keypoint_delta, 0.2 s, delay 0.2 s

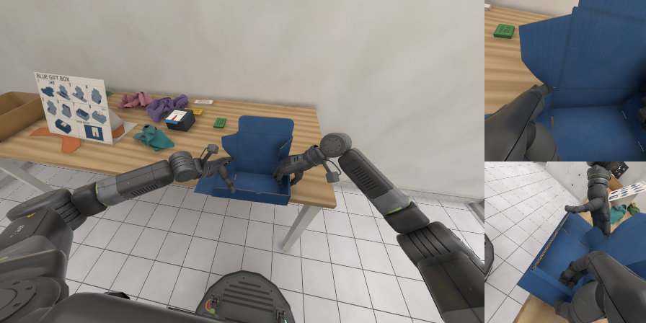R 160 511 347, 0 100 0, -99 0 15, 16, tips 15 31 124, 24 62 125, 6 62 125, -10 41 62, -21 40 56. L -25 509 374, 70 70 -18, -5 -21 -98, 96, tips 16 32 109, 20 -128 108, 4 -127 111, -12 -123 112, -31 -125 83. Base. Head 10 45. Camera 1358, -1 74 67, 100 1 0

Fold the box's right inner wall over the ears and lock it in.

R493501496504497500536500495t504531487i497486494m499487494r500501496l500501497 L503501499498502500500500500t498498502i502502502m501502500r500500500l500500500 B500500500 E499500
